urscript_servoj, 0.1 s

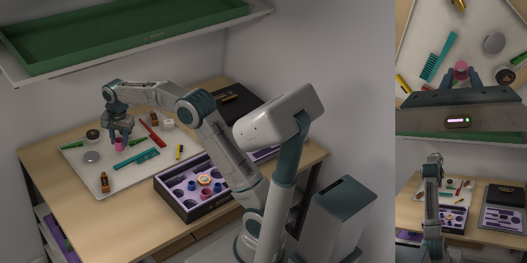R joints -14 42 1 70 -1 68 64, 663 152 64, 0 0 -100, 76 65 0, 36. Torso joints 355. Base. Camera -473 721 1145, 60 -49 -63, -61 -79 4
servoj([-0.2361, 0.7303, 0.0183, 1.2208, -0.0143, 1.1873, 1.1238])
rq_move(171)
set_torso([0.355])
set_base([0.000, 0.000, 0.0000])

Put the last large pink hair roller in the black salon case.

servoj([-0.2498, 0.5559, 0.0089, 1.4783, -0.0065, 1.1055, 1.1639])
rq_move(255)
set_base([0.000, 0.000, -0.0003])
